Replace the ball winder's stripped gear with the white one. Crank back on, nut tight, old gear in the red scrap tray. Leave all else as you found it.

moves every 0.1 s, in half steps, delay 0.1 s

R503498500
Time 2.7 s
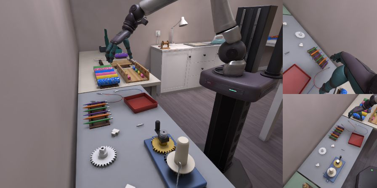C526 R475544444500600500420500440096t515488623i521606624m504606625r487607622l472604602e575457455

hold
Ri501500500r500489501l500498501
Ri502500500m501500500r500458494l502476507
Rm502500500r502437467l506446496
Rm502500500r503449447l507439468
Ri501500500r502476456l505461455
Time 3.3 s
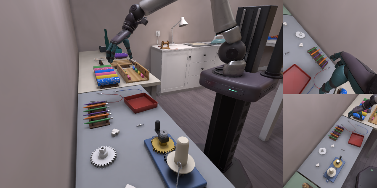C526 R475544444500600500420500440096t515488623i523605624m505606625r488551603l476563606e575457455

Rr501496479l501489465
Rl500501483
Rt500501500i500499500m500499500r500501495
R506500490500504500500t500512501i500485501m500488500l501500497
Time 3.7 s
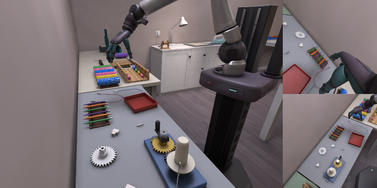C526 R475544444500600500420500440096t515488623i524605624m506606625r490539570l478539562e575457455

R516498472499512502500i500485501
R531498445499522502500t500514501i500487500m500488500
R546498416500532500500t500512500i500489500m500488500
R556498398502540501500t500513500i500488500m500488500
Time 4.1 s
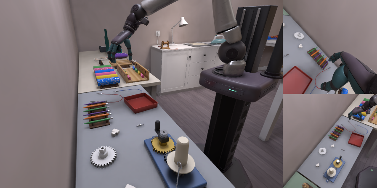C526 R478544439500600500416500446074t515502624i524589625m506593625r490540566l479539560e580454450

R560498388502544501500t500513500i500488500m500488500
R560496388500546500500t500512500i500494500m500488500
R557498391500544500500i500495500m500495500
R556498395499542502500t500502500i500496500m500495500
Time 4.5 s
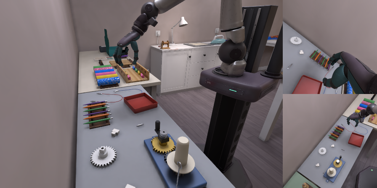C526 R487544420500600501405500470045t515517624i524577625m506577625r490540566l479539560e591451439

R553498398499540502500t500498500i500499500m500499500
R552496400497540500500t500508499i500496500m500494499r500500499l500500499
R553498395498542499500t500502500i500499500m500498500r500499500
R556498392500546500500t501511498i500494499m500495499r500500499l500500499
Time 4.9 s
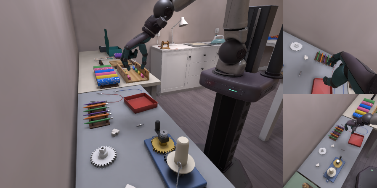C526 R497544403500600500400500493036t515521624i524573625m506573625r490540566l479539560e597450433

R558498387502548501500t500498500i500501500m500501500r500500501l500500501
R560496385500548503500
R561496383499548502500
R560498385499548502500
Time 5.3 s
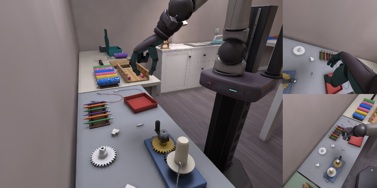C526 R505544386500600501401500517034t515523624i524572625m506573625r490540566l479539560e597450428

R558498387500546500500l500500499
R557498391500544500500
R550498408498538499500
R539500430498530499500
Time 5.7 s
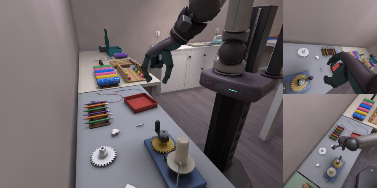C526 R516544364499600501411499545037t515521624i524573625m506573625r490540567l478539559e592454414

R526500454500520500500
R518500470500512500500
R510498482500508500500
R506498490
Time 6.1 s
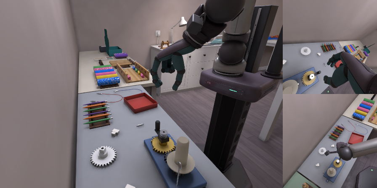C526 R521544355499600501417499556037t515521624i524573625m506573625r490540567l478539559e591456409

R504498495
hold
hold
hold
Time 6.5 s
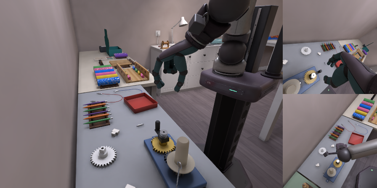C526 R522544354500600501418499557037t515521624i524573625m506573625r490540567l478539559e591456408

hold
hold
hold
R500498506
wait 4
R500500503
R500510503e493512505
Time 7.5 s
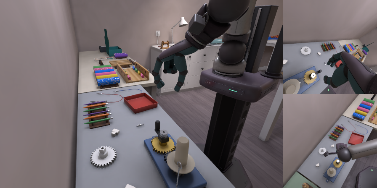C526 R522544354500600501418499557037t515521624i524573625m506573625r490540567l478539559e591456408

R500524503e493526505
R500540503e495542503
R500554503e498550499
R500562503e498554496
